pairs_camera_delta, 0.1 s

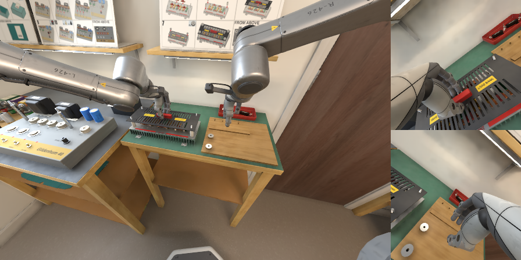R 124 -41 502, 0 76 65, 21 -64 74, 32, tips 15 27 134, 26 75 135, 7 75 135, -11 44 71. L -139 -72 579, 1 75 66, -24 65 -72, 24, tips 15 -30 134, 25 -71 136, 7 -71 135, -11 -43 70. Base. Head -5 41. Camera 420, 0 -76 -65

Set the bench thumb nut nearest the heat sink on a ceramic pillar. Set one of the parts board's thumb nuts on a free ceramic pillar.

R: position x=-31 y=+3 z=+11 rotation rx=+0.0 ry=-8.3 rz=-7.1 grip=+1 thumb thumb_x=+0 thumb_y=+0 thumb_z=+0 index index_x=+0 index_y=+0 index_z=+0 middle middle_x=+0 middle_y=+1 middle_z=+0 ring ring_x=+0 ring_y=+0 ring_z=+0 | L: position x=-3 y=-12 z=-4 rotation rx=-0.1 ry=-1.1 rz=-1.0 grip=+5 thumb thumb_x=+0 thumb_y=+3 thumb_z=+0 index index_x=+0 index_y=-3 index_z=+0 middle middle_x=+0 middle_y=-3 middle_z=+0 ring ring_x=+0 ring_y=+0 ring_z=+1 | base forward=+0 left=+0 turn_left=+0.0
